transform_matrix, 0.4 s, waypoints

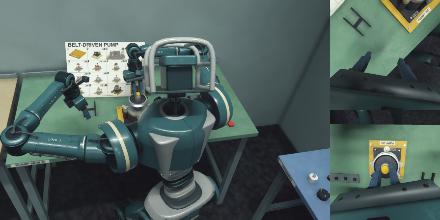R 398 -61 181, -26 2 -97, 9 100 0, 21. L 418 208 162, 5 -25 -97, -98 -18 0, 75. Base. Camera -550 465 1082, 59 -44 -68, -54 -84 7
right matrix: -0.962 0.092 -0.258 0.398 0.089 0.996 0.025 -0.061 0.260 0.001 -0.966 0.181; gripper: 0.021
left matrix: 0.169 -0.984 0.048 0.418 -0.952 -0.176 -0.252 0.208 0.256 -0.003 -0.967 0.162; gripper: 0.075
base: 0.000 0.000 0.000

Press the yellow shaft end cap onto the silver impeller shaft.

right matrix: -0.962 0.092 -0.258 0.398 0.089 0.996 0.025 -0.061 0.259 0.001 -0.966 0.174; gripper: 0.011
